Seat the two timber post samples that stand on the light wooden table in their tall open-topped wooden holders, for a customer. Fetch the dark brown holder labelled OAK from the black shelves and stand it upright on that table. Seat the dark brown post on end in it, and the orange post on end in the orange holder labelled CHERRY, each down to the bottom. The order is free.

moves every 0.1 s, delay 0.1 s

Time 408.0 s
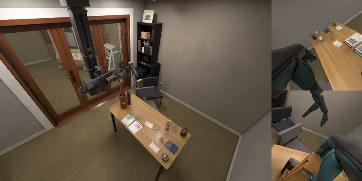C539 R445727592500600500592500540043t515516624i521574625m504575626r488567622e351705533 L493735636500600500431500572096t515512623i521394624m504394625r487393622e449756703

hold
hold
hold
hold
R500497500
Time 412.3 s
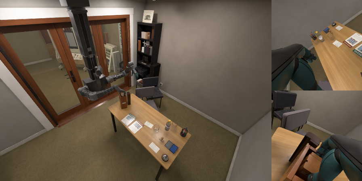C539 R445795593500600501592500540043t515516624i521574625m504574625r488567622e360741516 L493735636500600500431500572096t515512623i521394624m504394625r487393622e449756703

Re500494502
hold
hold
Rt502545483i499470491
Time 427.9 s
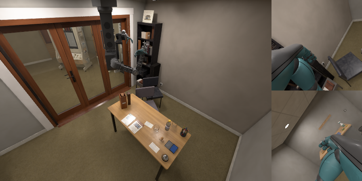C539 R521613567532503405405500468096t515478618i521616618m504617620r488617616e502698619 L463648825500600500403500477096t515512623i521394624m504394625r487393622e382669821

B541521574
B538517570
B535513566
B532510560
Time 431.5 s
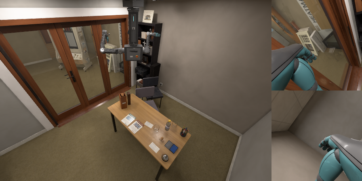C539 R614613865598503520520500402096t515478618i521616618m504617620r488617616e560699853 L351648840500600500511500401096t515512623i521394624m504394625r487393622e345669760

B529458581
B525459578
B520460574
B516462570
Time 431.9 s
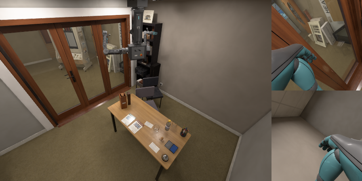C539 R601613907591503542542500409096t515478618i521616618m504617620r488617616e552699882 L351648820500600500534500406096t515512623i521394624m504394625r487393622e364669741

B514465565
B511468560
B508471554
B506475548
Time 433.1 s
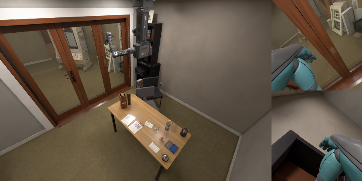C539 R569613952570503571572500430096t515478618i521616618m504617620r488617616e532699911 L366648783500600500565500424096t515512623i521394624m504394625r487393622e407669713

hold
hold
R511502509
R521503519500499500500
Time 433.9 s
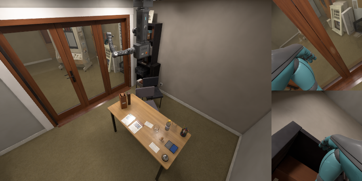C539 R579614962568503573573501431096t515478618i521616618m504617620r488617616e536699913 L366648783500600500565500424096t515512623i521394624m504394625r487393622e407669714

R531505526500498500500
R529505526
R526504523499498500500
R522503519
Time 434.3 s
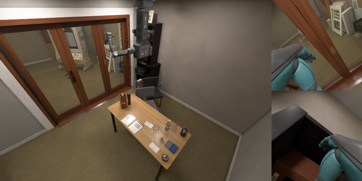C539 R592617973567503574574501433096t515478618i521616618m504617620r488617616e543698916 L366648783500600500565500424096t515512623i521394624m504394625r487393622e407669714

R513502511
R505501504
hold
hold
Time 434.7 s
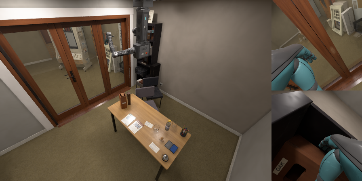C539 R598617978566504575575500434096t515478618i521616618m504617620r488617616e545697917 L366648783500600500565500424096t515512623i521394624m504394625r487393622e407669714

R500500500
R502500499
R504500499500501500500
R505499499500502500500
R505499499
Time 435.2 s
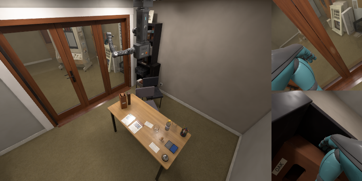C539 R599618978566504575575500434096t515478618i521616618m504617620r488617616e546697917 L366648783500600500565500424096t515512623i521394624m504394625r487393622e407669714

R505500500
R505500501
R505500502
R506500502
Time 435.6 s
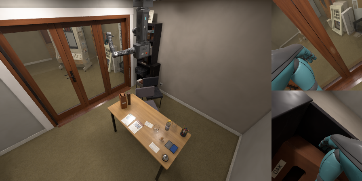C539 R601618978567504574574500433096t515478618i521616618m504617620r488617616e546697918 L366648783500600500565500424096t515512623i521394624m504394625r487393622e407669714

R505500503
R505500503500499500500e506501501
R504500503500498500500
R504500502500498500500
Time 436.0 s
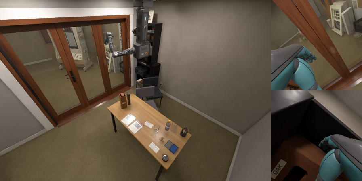C539 R603617979567504574574500433096t515478618i521616618m504617620r488617616e548697918 L366648783500600500565500424096t515512623i521394624m504394625r487393622e407669714

R503500502500498500500
R503500502500498500500
R502500502500498500500
R501500501500498500500
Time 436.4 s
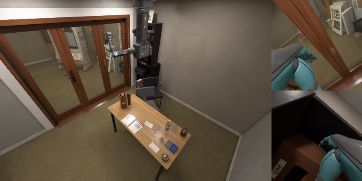C539 R604617980565504576576500435096t515478618i521616618m504617620r488617616e549697918 L366648783500600500565500424096t515512623i521394624m504394625r487393622e407669714

R501500501500498500500
R501500501500498500500
R501500501500498500500
R501500501500498500500
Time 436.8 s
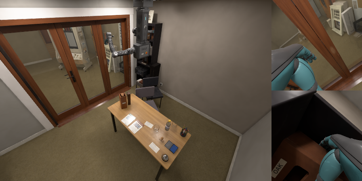C539 R604617981562504578578500438096t515478618i521616618m504617620r488617616e549697918 L366648783500600500565500424096t515512623i521394624m504394625r487393622e407669714

R501500501500498500500
R501500502500498500500
R501500502500498500500
R501500501
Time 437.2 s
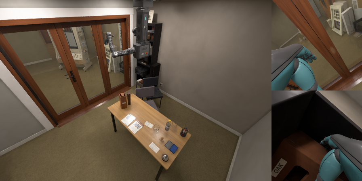C539 R605617982560504580580500440096t515478618i521616618m504617620r488617616e549698918 L366648783500600500565500424096t515512623i521394624m504394625r487393622e407669714

R501500500500499500500
Ri500500501
hold
hold
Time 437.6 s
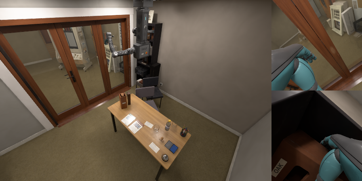C539 R605617982559504581581500441096t515478618i521616618m504617620r488617616e549698918 L366648783500600500565500424096t515512623i521394624m504394625r487393622e407669714

R501500501500497500500t500505503i500498501m500494503r500494503
R502500501500494500500
R502500500500492500500t500504502m500495503r500495503
R501500500500492500500m500495503r500496503
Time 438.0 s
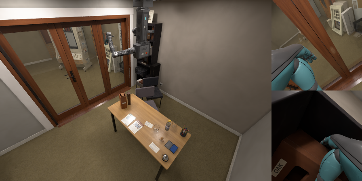C539 R605617982556504583583500444096t515481620i521617618m504612622r488613618e548698918 L366648783500600500565500424096t515512623i521394624m504394625r487393622e407669714

R502500500500493500500t500505503m500495503r500496502
R502500501500493500500t500504502m500495502r500500499
R502500501500493500500t500505502m500495500r500501499
R501500500500493500500t500506502m500495500
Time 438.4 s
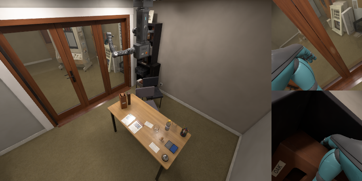C539 R606617982547504588588500453096t515485622i521616618m504606625r488610620e547700917 L366648783500600500565500424096t515512623i521394624m504394625r487393622e407669714

R501500500t500501500m500495500r500501500
Rt500498499m500494500r500501500
Rt500504501i500494502m500497500r500499500
Rt500525504i500485505m500493501r500496501
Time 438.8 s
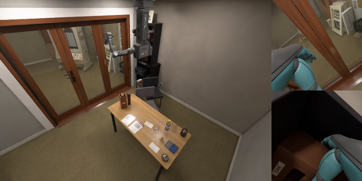C539 R606617982541504591591500459096t515488623i521616619m504601625r488612619e547700917 L366648783500600500565500424096t515512623i521394624m504394625r487393622e407669714

Rt501544502i499476506m500488501r500494502
Rt502544499i499476505m500485500
Rt501545498i499473506m500480499r500496501
Rt502546498m500480499r500490503
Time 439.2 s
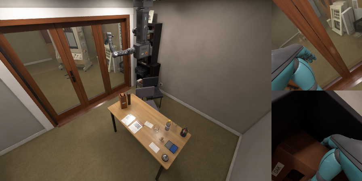C539 R606617982541504591591500459090t515498625i521607621m504599625r488607620e547700917 L366648783500600500565500424096t515512623i521394624m504394625r487393622e407669714

Rr500490502
Rr500493502
R499500501500499500500
hold
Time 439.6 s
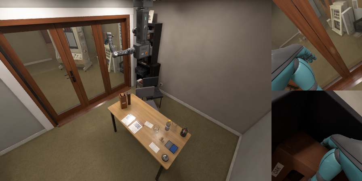C539 R606617982541504591591500459091t515497625i521607622m504598626r487602622e547700917 L366648783500600500565500424096t515512623i521394624m504394625r487393622e407669714

hold
R500498500502500500500
R500496500504500499500
R500494500505500498500
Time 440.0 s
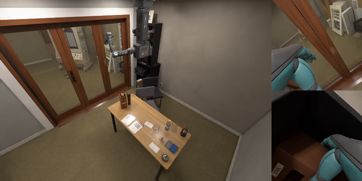C539 R606617982541502591591500459091t515497625i520607622m503598626r487603622e547701916 L366648783500600500565500424096t515512623i521394624m504394625r487393622e407669714

R500493500504500498500
R500495499503500499500
hold
hold
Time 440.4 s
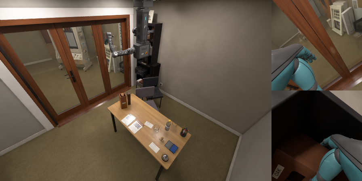C539 R606616982541497591591500459091t513497625i520607622m503598626r487603622e548701916 L366648783500600500565500424096t515512623i521394624m504394625r487393622e407669714

R501498501
hold
R500497500
R499497501501502501500
R497496502501505501500t506548498i500476505r500495501
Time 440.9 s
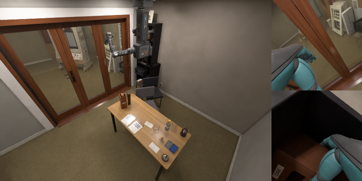C539 R606615982541497591591500459091t513497625i520607622m503598626r487603622e548701916 L366648783500600499565500424096t515512623i521394624m504394625r487393622e407669714

R494496504501508501500
R491497504501510500500
R490498505501511500500
R490499505501511500500
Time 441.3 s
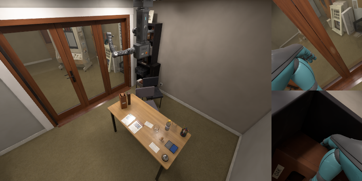C539 R604614983550497587587502450091t513497625i521607622m503598626r487603621e547699917 L366648783500600499565500424096t515512623i521394624m504394625r487393622e407669714

R490498506500511500500
R490499506500511500500
R489499506501511500500t507548498m502481499r499494501
R490499506501511500500
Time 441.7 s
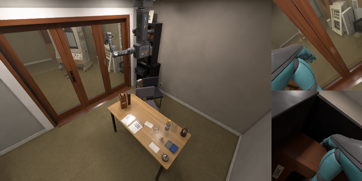C539 R600614985563498577577502437091t513497625i521607622m503598626r487603621e547695919 L366648783500600499565500424096t515512623i521394624m504394625r487393622e407669714

R490499506500511500500
R490498506500511500500
R489499505501511500500
R488499502501510500500
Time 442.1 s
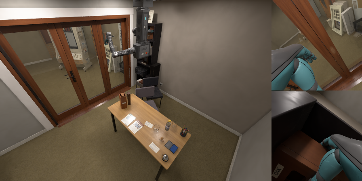C539 R596615987575498566566502425091t514497625i520607622m503598626r487602621e547689920 L366648783500600499565500424096t515512623i521394624m504394625r487393622e407669714

R481499491500507500500e497495500
R473499480500504500500
R468499472500503500500
R466500469
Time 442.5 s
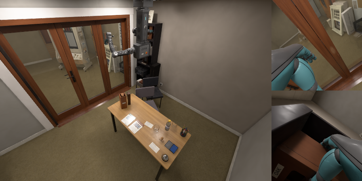C539 R589614983582498557557502418091t514497625i520607622m503598626r487602621e545686920 L366648783500600499565500424096t515512623i521394624m504394625r487393622e407669714

R466499467501501499500
R466499468501501499500
R466498468501502500500i499476505r500494501e475509487
R466499468500502500500
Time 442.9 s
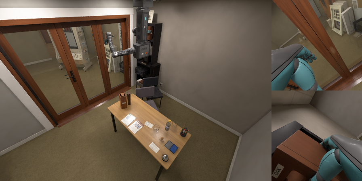C539 R575615969583497556556502417091t514497625i520607622m503598626r487602621e537692916 L366648783500600499565500424096t515512623i521394624m504394625r487393622e407669714

R466500468500502500500e483507490
R467499469e490506493
R470498473e490504493
R476499478500501500500
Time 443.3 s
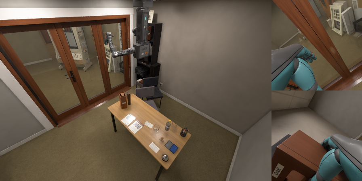C539 R561615956584498554554502416091t514497625i520607622m503598626r487601621e529695912 L366648783500600499565500424096t515512623i521394624m504394625r487393622e407669714

R486499487
hold
R500498500501501499500
hold
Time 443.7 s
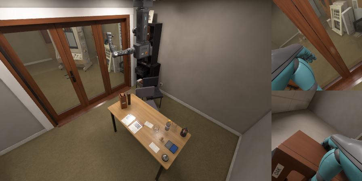C539 R555615949585498553553502415091t514497625i520607622m503598626r487601621e526695910 L366648783500600499565500424096t515512623i521394624m504394625r487393622e407669714

hold
B500501497
Rt504547498i500477505m502481499r500494501 B499504492
B499507485
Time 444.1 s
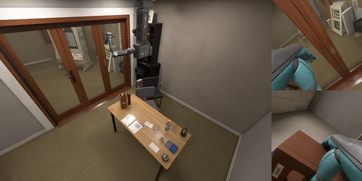C539 R555614949585497552552502415091t515497625i520607622m503598626r487601621e527695910 L366648783500600500565500424096t515512623i521394624m504394625r487393622e406669714

B500509479
B500512473
B498515467
B497518461
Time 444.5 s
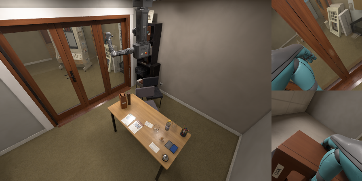C539 R561614945588497548548502412091t514497625i520607622m503598626r486600621e530695907 L363648790500600500561500420096t515512623i521394624m504394625r487393622e399669718

B497521455
B496525449
B494528444
B493531440
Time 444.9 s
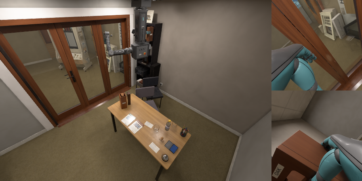C539 R574614933593497536536502407091t514497625i520607622m503598626r486601621e539695899 L358648804500600499550500413096t515512623i521394624m504394625r487393622e385669728

B491535436
B487538431
B483540427
B481542423
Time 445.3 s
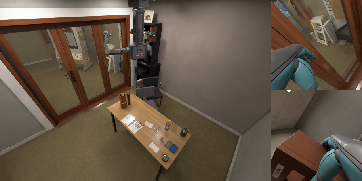C539 R589614910598497519519502402091t514497625i520607622m503598626r486601621e548695883 L353648822499600499534500406096t515512623i521394624m504394625r487393622e366669743

B478545420
B473546418
B468546415
Ri500478505r500493502 B465546413
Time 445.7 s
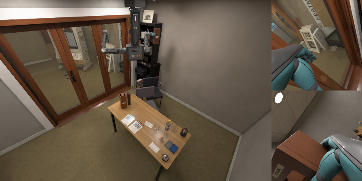C539 R602614874600497496496502400091t514497625i520607622m503598626r486601621e556695857 L352648842499600500511500401096t515512623i521394624m504394625r487393622e347669762

B461546411
B457544411
Rr500494501 B454542410
B451539410
